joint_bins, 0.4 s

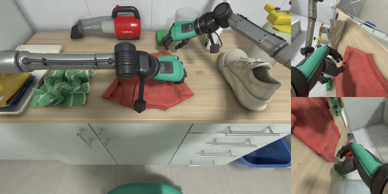R joints 79 33 -69 59 111 -53 -91, 685 -119 933, 49 15 -86, -5 99 14, 28, tips 15 25 124, 23 68 126, 6 69 125, -10 40 66, -22 39 60. L joints 91 34 -97 114 49 -34 1, 472 -87 938, 53 -14 -84, 0 99 -16, 19, tips 15 -30 124, 24 -63 125, 6 -64 125, -10 -40 66, -21 -39 59. Torso joints 248. Base. Head 0 46. Camera 131 0 1292, 60 0 -80, 0 -100 0

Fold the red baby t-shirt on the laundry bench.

128 133 117 137 129 143 137 76 128 128 128 128 128 128 128 128 128 128 128 128 128 128 128 126 127 120 120 139 148 109 40 128 125 128 128 128 128 128 130 128 128 127 127 128 128 128 128 128 128 128 128 128
